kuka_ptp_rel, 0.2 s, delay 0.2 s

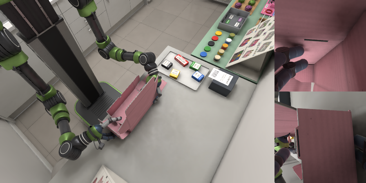R joints 16 9 96 99 -91 94, 567 -127 83, 32 80 -50, 3 -54 -84, 95, tips 0 -56 146, 12 56 147, -12 56 147. L joints 6 2 110 35 -58 -160, 581 119 27, 23 -71 -66, 97 23 10, 47, tips 0 36 145, 12 -32 144, -12 -26 146. Torso joints 556. Base. Camera 850 -193 844, -38 33 -87, 76 64 -9

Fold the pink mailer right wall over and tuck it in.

R: PTP_REL {A1 -1.29, A2 -1.05, A3 0.81, A4 1.73, A5 2.50, A6 -0.72}
R: GRIP(95.1)
L: GRIP(32.5)
L: SET_index({index_x 0.0, index_y 1.1, index_z 0.0})
L: SET_middle({middle_x 0.0, middle_y 1.0, middle_z -1.0})
